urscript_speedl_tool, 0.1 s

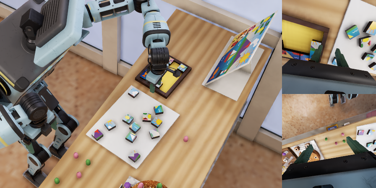R -291 1356 754, 0 100 0, 57 0 82, 110. L 138 1512 1118, 0 100 0, -54 0 -84, 43. Base. Camera 1579, 4 81 58, 100 -5 0

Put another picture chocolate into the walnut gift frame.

speedl(in_tool([0.000, 0.000, 0.000, 0.00, 0.00, 0.00]), a=5) # right
rq_move(0) # right
speedl(in_tool([0.049, 0.258, 0.006, -0.03, 0.03, -0.90]), a=5) # left
rq_move(155) # left
set_base([0.000, 0.000, 0.00])
